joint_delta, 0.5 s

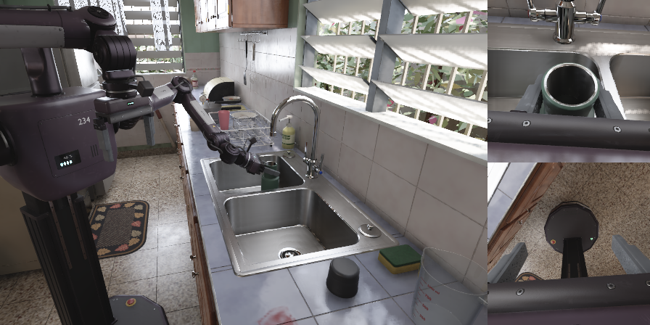R joints 148 13 -103 98 -84 55 171, 376 -3 333, 0 0 -100, 0 -100 0, 110. L joints 43 101 -83 111 9 -46 110, 474 606 51, 69 58 -43, 65 -76 1, 55. Torso joints 721. Camera 929 -416 569, -47 79 -40, 86 51 0

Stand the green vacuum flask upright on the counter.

R500503501503500499501500 L503509505510498495496490
